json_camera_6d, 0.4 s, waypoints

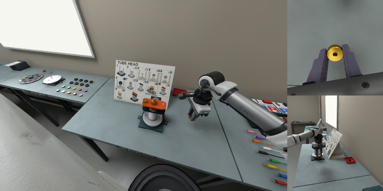R 258 111 514, 1 74 67, -2 -67 74, 26. Base. Camera 546, 0 -74 -68
{"arm": {"position": [0.258, 0.111, 0.514], "rotation": [-1.000, 0.024, -0.009, -0.023, -0.674, 0.738], "gripper": 0.026}, "base": [0.000, 0.000, 0.000]}

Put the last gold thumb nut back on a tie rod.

{"arm": {"position": [0.197, 0.067, 0.493], "rotation": [-0.627, 0.528, -0.572, -0.779, -0.421, 0.465], "gripper": 0.000}, "base": [0.000, 0.000, 0.000]}
